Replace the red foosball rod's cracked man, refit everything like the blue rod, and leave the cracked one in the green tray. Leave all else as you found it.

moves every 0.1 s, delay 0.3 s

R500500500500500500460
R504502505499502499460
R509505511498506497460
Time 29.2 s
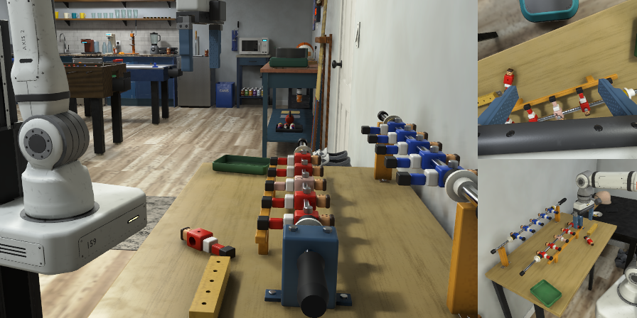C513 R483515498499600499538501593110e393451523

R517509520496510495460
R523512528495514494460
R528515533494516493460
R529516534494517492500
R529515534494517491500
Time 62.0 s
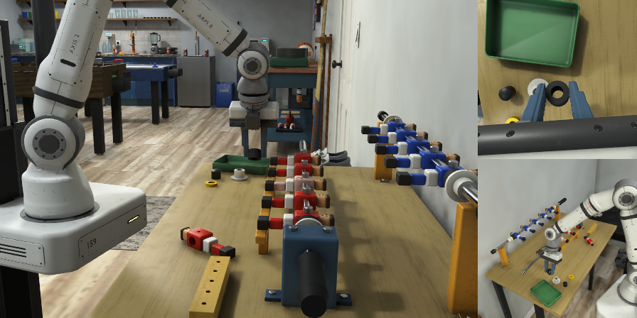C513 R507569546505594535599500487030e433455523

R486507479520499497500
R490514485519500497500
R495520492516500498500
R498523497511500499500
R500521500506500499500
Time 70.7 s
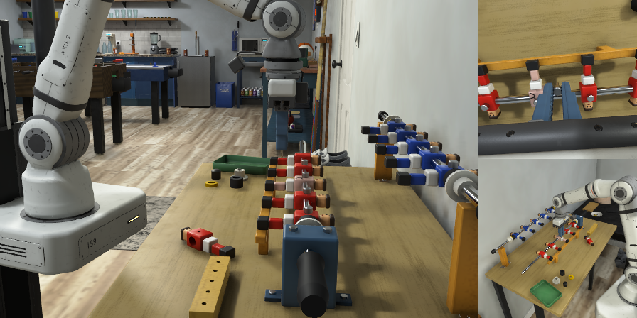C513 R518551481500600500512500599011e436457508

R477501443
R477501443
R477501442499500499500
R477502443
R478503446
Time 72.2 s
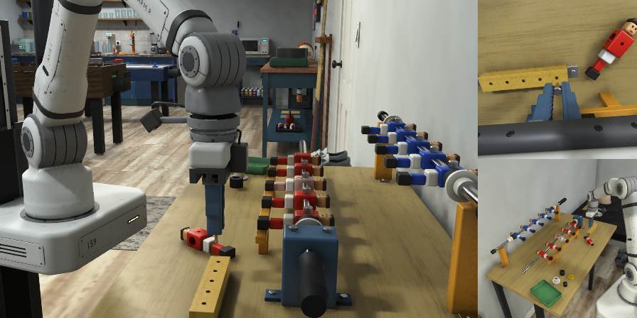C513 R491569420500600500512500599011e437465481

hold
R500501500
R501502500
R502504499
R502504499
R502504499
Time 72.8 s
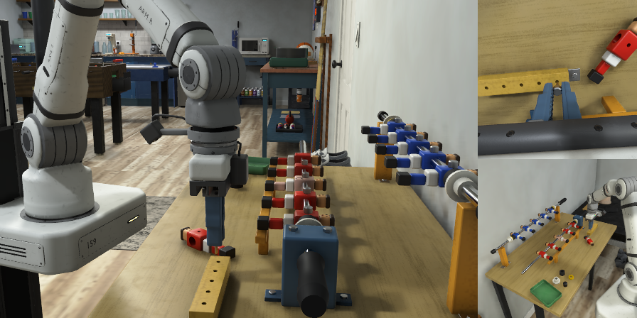C513 R491570420500600500512500599011e437466481

R501504500
R500505500
R500506500
R500506500
R500505500
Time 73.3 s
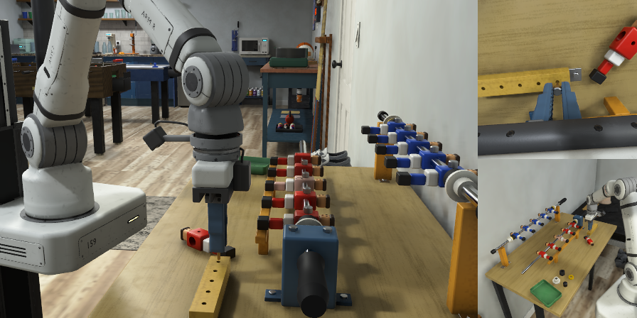C513 R492573420500600500512500599011e439467480

R499505500
R499505500
R500506500
R500506500
R500505500
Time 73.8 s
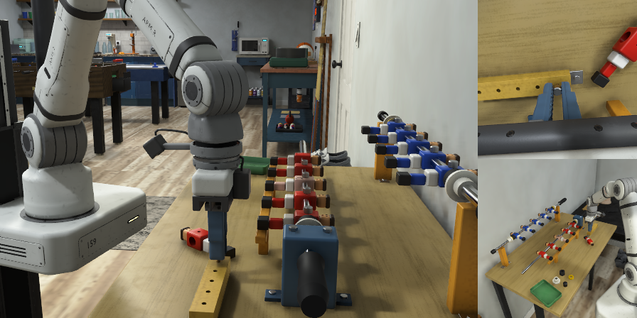C513 R492575420500600500512500599011e439467479

hold
hold
R500500500500501500513
R500499500
R500498500500500500500
R500495500
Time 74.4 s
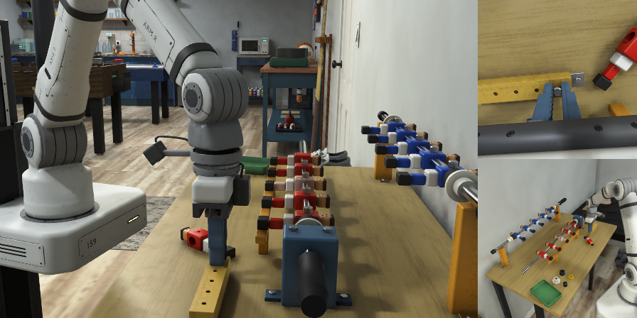C513 R492577420500600500512500599011e440468478

R500488501
R501479503
R503468507
R506460513
R510461521
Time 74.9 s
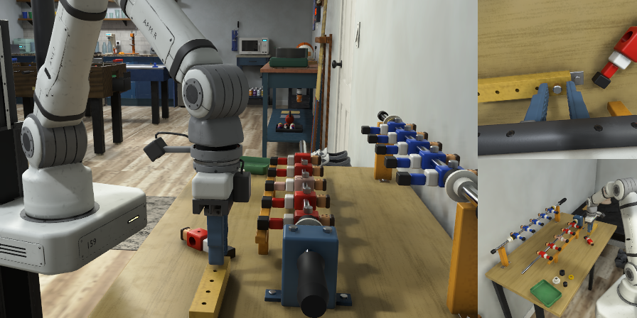C513 R492574420500600500513500599024e439466480

R513468529
R518478538
R522485545
R524493550
R525497552501500500500
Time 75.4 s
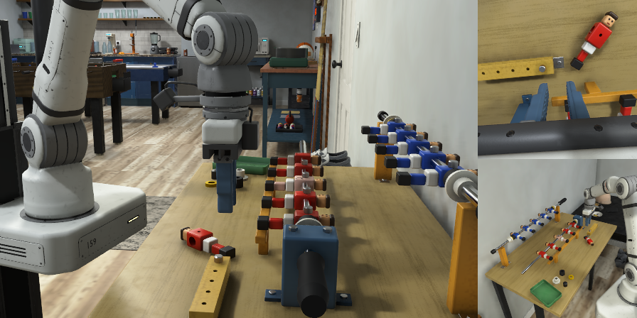C513 R498556431500600499513501599024e435461490

R526500553
R526500553
R525500552
R525499552
R525500552
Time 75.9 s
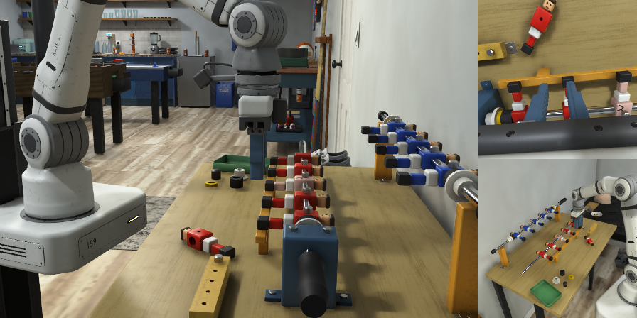C513 R510554454500600500513500599024e437459500

R526500552
R525500552
R524500551
R521500545
R518501536
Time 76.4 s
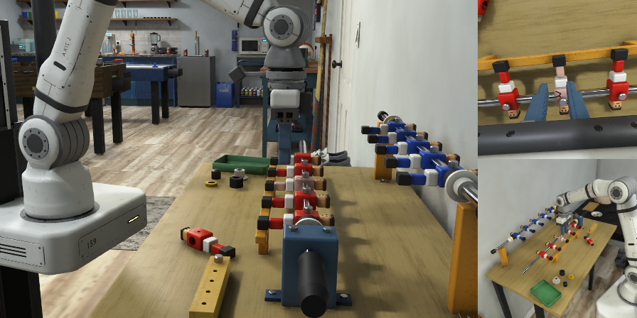C513 R525554483500600499513500599024e442460508

R512507524
R507513515
R503516507
R501515502
R500512500
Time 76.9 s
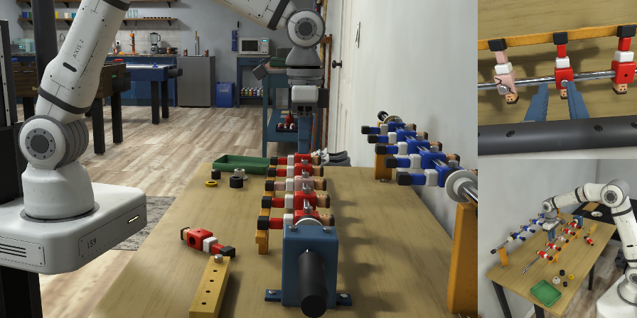C513 R533557499500600500513500599024e448462513

R500508499
hold
hold
R500502500500500501476
hold
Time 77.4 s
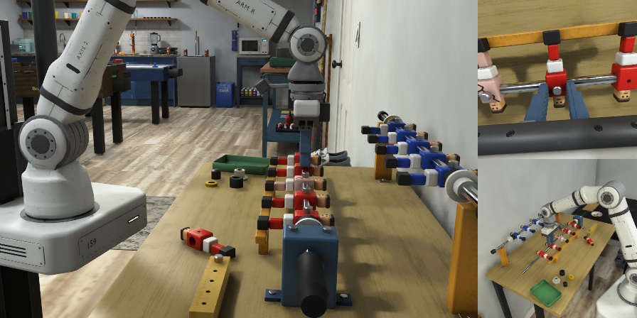C513 R533562500501600500513500599024e450463513

hold
hold
hold
hold
R500501500
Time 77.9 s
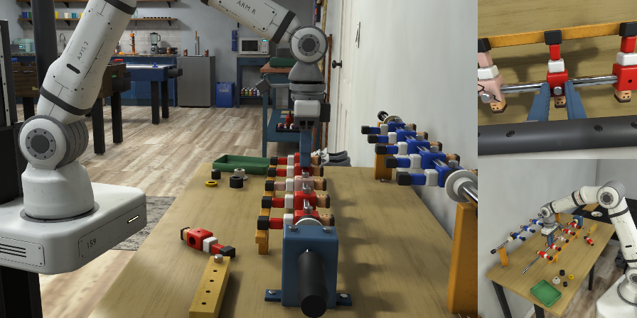C513 R533562499500600500513500599012e450463513

R500497500
R499491500
R499485500
R499479500
R499476499
R499479497
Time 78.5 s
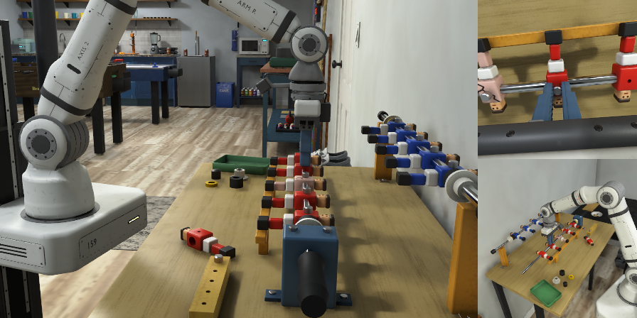C513 R533560499500600500513500599011e449463513

R496483490
R491488482
R486495469
R483499458
R480501451
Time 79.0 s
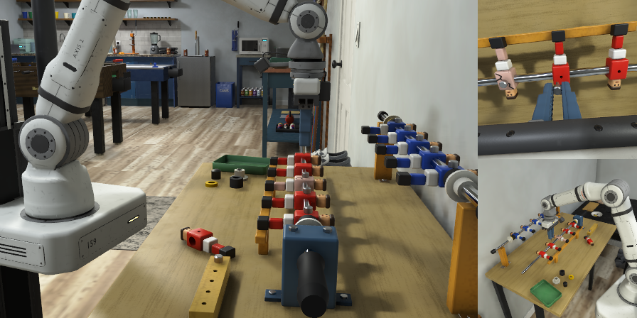C513 R531550496500600500513500599011e445461512

R478502448
R477502446
R477501446
R477501446
R477501447
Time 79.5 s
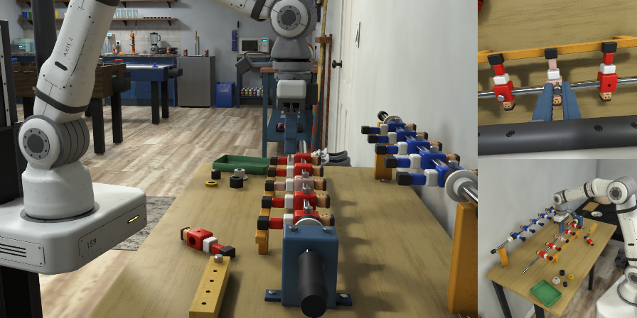C513 R521551472500600500513500599011e440459505

R477501446
R477501446
R477501446
R477502447499500500500
R477501447
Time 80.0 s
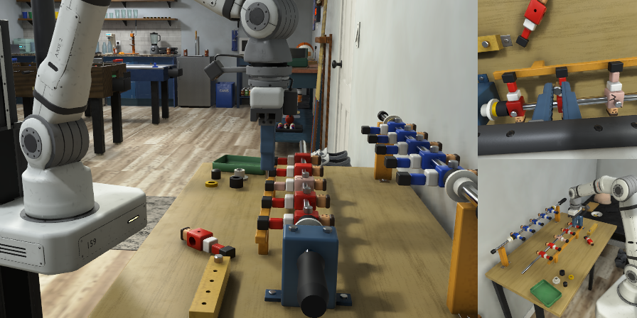C513 R509551445500600501513499599011e438460496

R477502447
R479503449
R480506453
R484511462
R488516472
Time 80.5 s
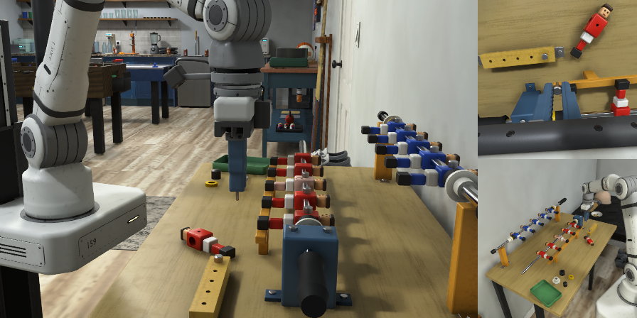C513 R497552419500600500513500599011e437464484

R492526481
R495534488
R497534493
R499528498
R500515500
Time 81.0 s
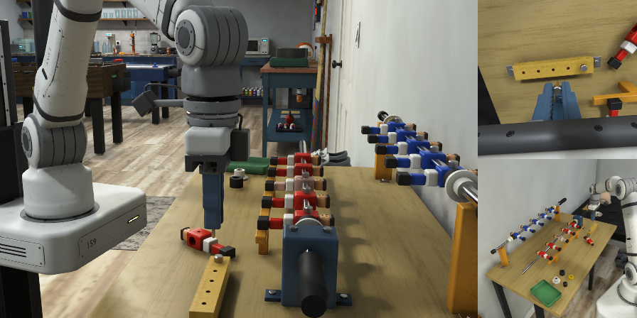C513 R491563406499600500513500599011e438469474

hold
R501500500
R500500500
R500500500
hold
R500501500
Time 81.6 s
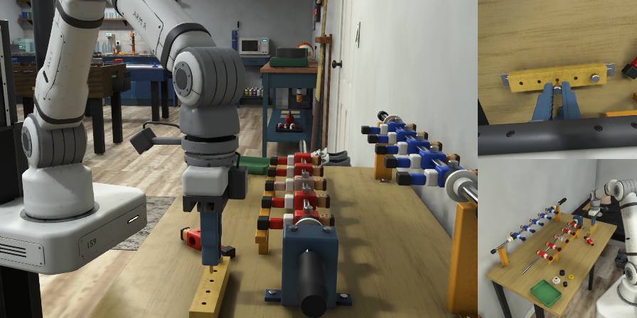C513 R490570405500600500513500599011e440471472

R500502500
R500503500
R500503500
R500504500
R500505500
R500506500
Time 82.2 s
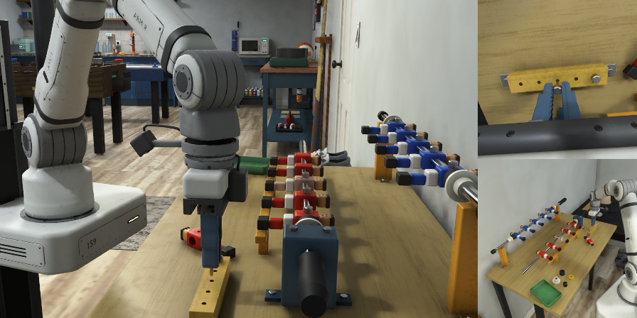C513 R490571405500600500513500599011e440472472

R500506500
R500505500
R500505500
R500505500
R500506500
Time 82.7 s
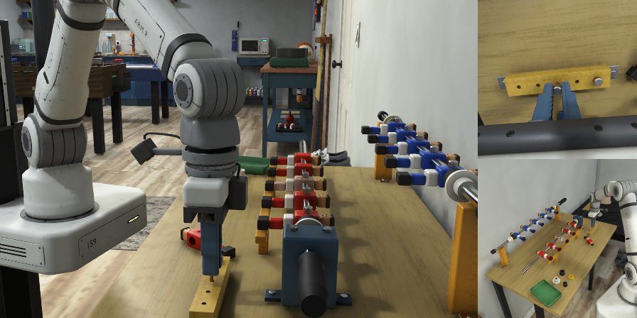C513 R491574405500600500513500599011e441472471

R500506500
R500505500
hold
hold
R500499500500500499513
